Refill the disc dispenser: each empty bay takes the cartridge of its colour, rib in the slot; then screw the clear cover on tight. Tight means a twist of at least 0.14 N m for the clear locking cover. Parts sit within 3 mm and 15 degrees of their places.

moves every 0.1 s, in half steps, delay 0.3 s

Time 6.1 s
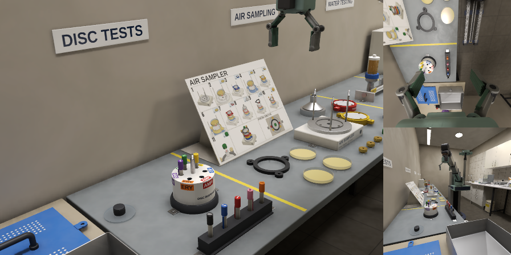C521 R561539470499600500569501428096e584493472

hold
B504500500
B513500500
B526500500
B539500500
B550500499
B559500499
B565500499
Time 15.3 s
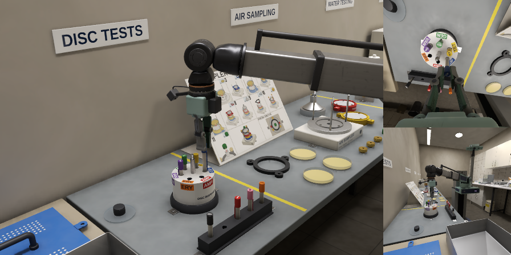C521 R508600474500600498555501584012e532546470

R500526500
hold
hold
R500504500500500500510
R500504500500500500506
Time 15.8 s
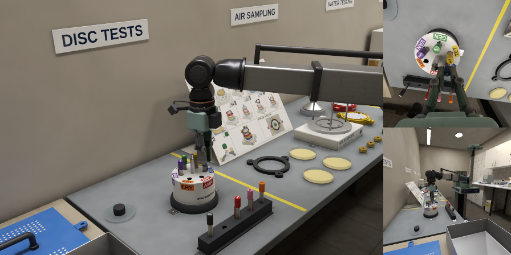C521 R508608474500600498555501584012e532553470

hold
hold
hold
hold
hold
hold
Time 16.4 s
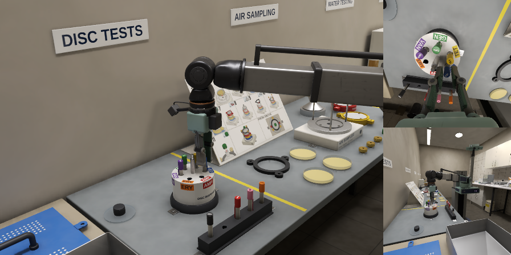C521 R508609474500600498555501584019e532554470

R500478500
R504454498
R521434488500508500500
R545434474500518500505
R576456456502532499500
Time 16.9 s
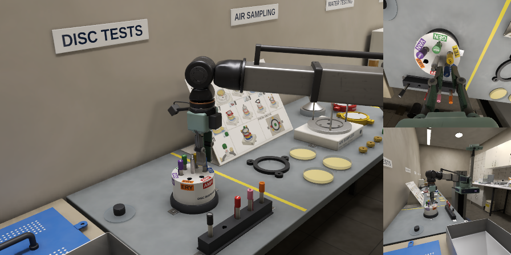C521 R508607474500600498555501584019e532551470

R598482441502542499506
R612502433502546499500
R614512432500548500503
R607526437500548500500
R594542445500546500500
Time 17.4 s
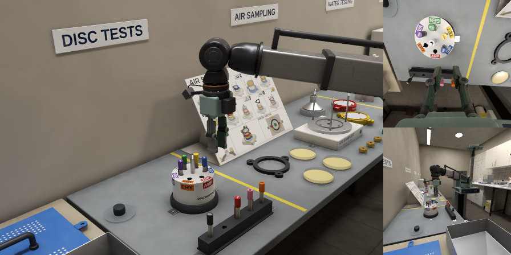C521 R521597466500600499570500572026e548544461

R566556461502536499500
R538558478502526499500
R514542491
R504522498
hold
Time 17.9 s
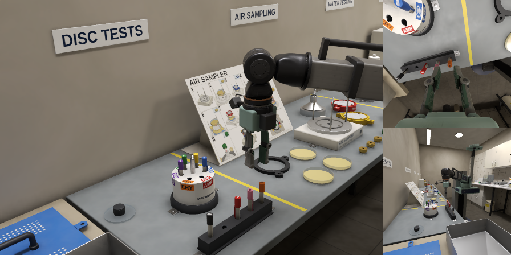C521 R541604454500600500589500546030e566552451

R500500500
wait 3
R500520500
R500538500
R500550500
R500544500
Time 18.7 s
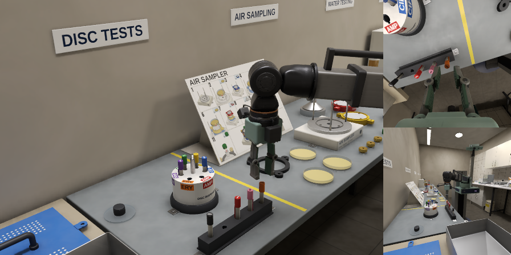C521 R542609453500600500591500542030e567555451

R500528500
hold
R500504500
R500500500500500500470
hold
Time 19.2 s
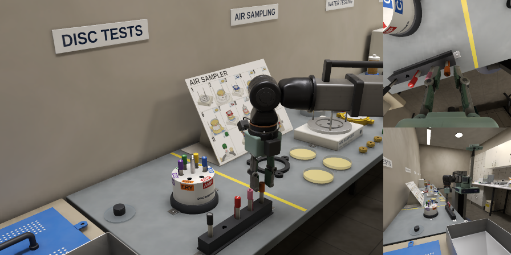C521 R542617453500600500591500542030e567561451

hold
hold
hold
hold
hold
hold
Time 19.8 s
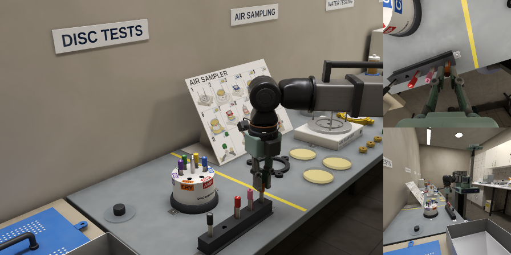C521 R542617453500600500591500542012e567561451

R500474500
R500446500500504500500
R500418500500526500500
R500408500500554500500
R494410501500586500500
R486420502500608500500
R474434506500620500500
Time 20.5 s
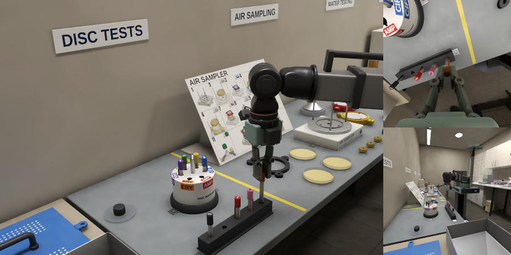C521 R542604453500600501597500525012e567552451

R462448509500624500500
R449462513500624500500
R436474514500626500500
R423486518500626500500
R414496520498624501500
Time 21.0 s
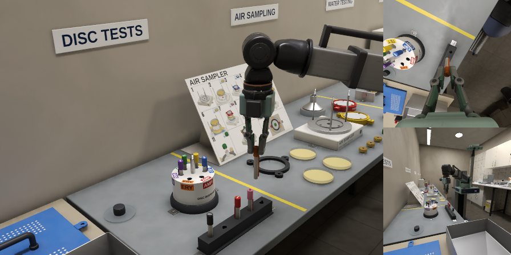C521 R536592455500600501586500448012e561540452

R411502522498624501500
R409504522500624500500
R408502521500626500500
R408504521500624500500
R411506522501624502500
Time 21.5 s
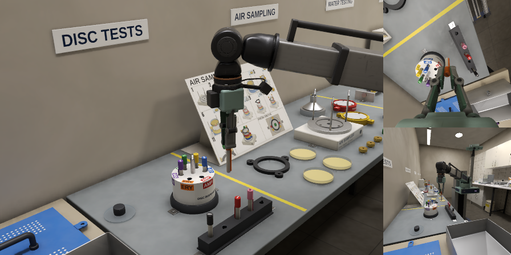C521 R518590459500600500510500400012e543538456

R417510521501618502500
R437522516501602502500
R459530510500578500500
R480526505500546500500
R492516502500522500500
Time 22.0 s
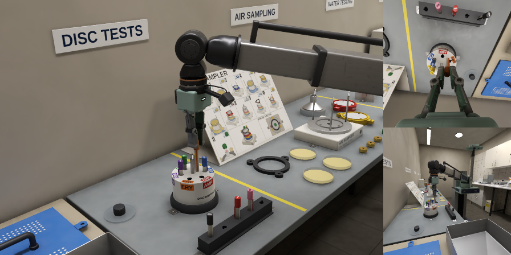C521 R500592463500600500429500430012e524539460

hold
R502500499
hold
hold
hold
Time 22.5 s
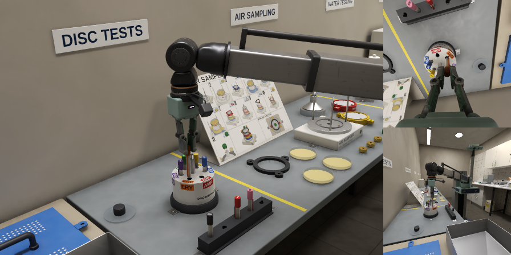C521 R497595464500600500416500446012e522542461

R500506500
R502512499
R502522499
R502530499
R500544500
R500554500
R500554500
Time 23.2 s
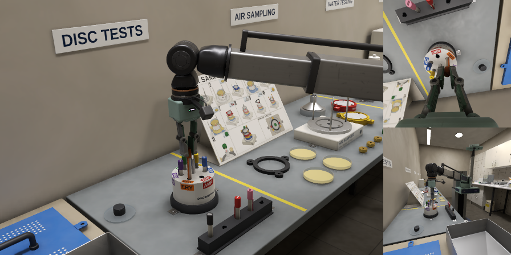C521 R498598464500600500416500446012e522545461

R500542500
R500524500
hold
R500502500
hold
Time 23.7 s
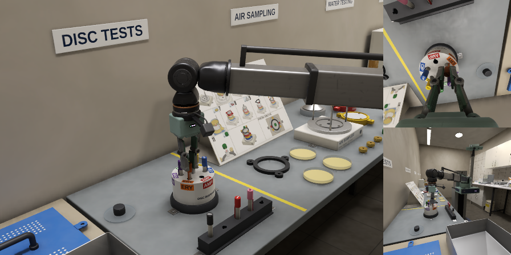C521 R498608464500600500416500446012e523553461

hold
R500502500500500500510
R500502500500500500506
hold
hold
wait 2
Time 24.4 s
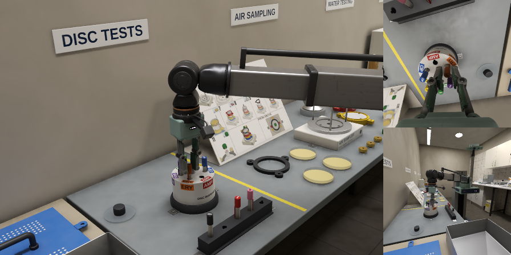C521 R498609464500600500416500446018e523554461

hold
R500478500
R503456497
R517436483500502500500
R535434466500504500505
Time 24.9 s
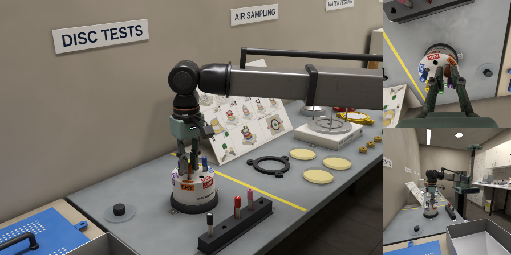C521 R498608464500600500416500446018e523553461

R560454444500508500500
R580480425500510500509
R592502413500512500500
R594512412500512500500
R587526418499512498500
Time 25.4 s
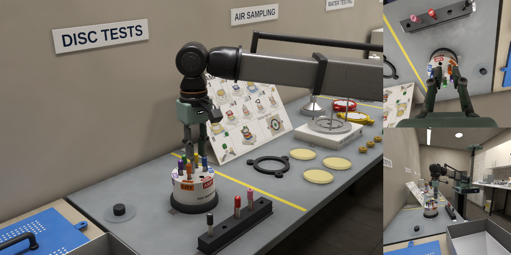C521 R506597455500600500414500449027e531544453

R575542428499512498500
R552556450499510498500
R530558470498506501503
R513542490
hold
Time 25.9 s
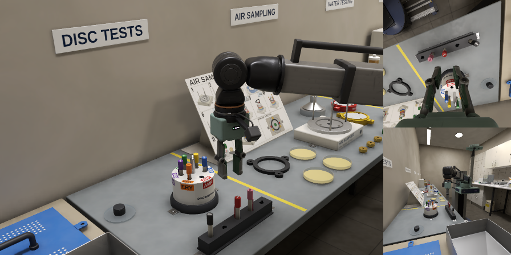C521 R524603439500600500410500457027e549549439

R500504500500500500500
hold
hold
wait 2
R500522500
R499540498
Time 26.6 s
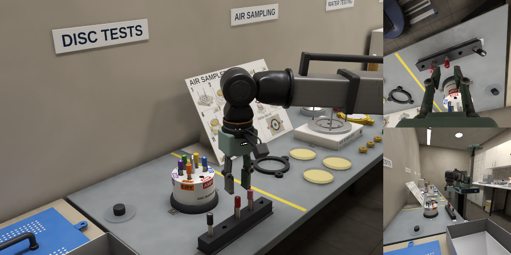C521 R525608437500600500409500458030e550554438

R499552498
R499544498
R500530500
hold
hold
R500500500500500500469
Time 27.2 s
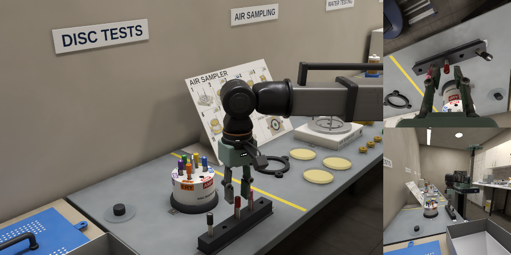C521 R525617437500600500409500458030e550561438

hold
hold
hold
hold
hold
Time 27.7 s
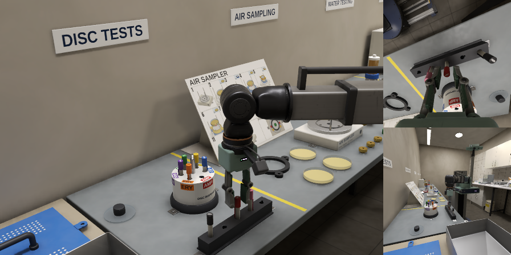C521 R525617437500600500409500458013e550561438

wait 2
R500472500
R500446500500496500500
R500420500500476500500
R500416500500448500500
R497418503500416500500
R495428509500394500500
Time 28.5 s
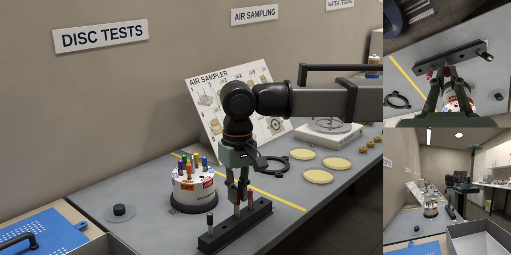C521 R525612437500600500410500457012e550555438

R492440515500382500500
R485450520500376500500
R480460529500376500500
R475468536502376499500
R468480546502376499500
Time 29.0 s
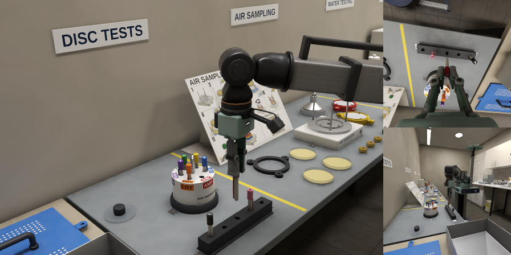C521 R524596439500600500457499410012e549542440

R464488550500376500500
R458496557500376500500
R458500561500376500500
R456504562501376502500
R455504565500376500500
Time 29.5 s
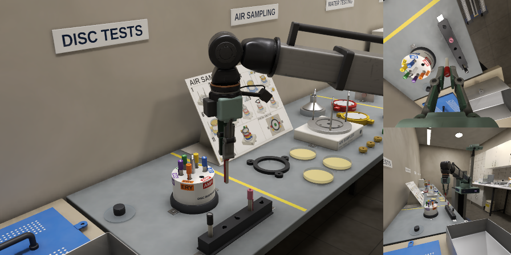C521 R517590449500600500554499416012e542538448

R456508562500376500500
R458512557500380500500
R469522543501398502500
R481528526501422502500
R492524512501454502500
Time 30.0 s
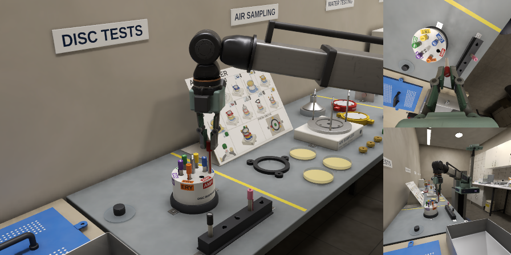C521 R509591461501600500598499483012e532539460

R497514503500478500500
hold
hold
hold
R500500500
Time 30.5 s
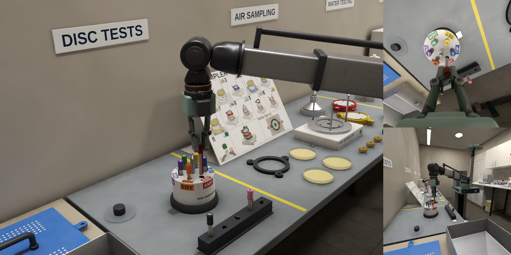C521 R505596466500600500596500527012e530542463

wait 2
R500506500
R500514500
R500522500
R501530502
R501542502
R500554500
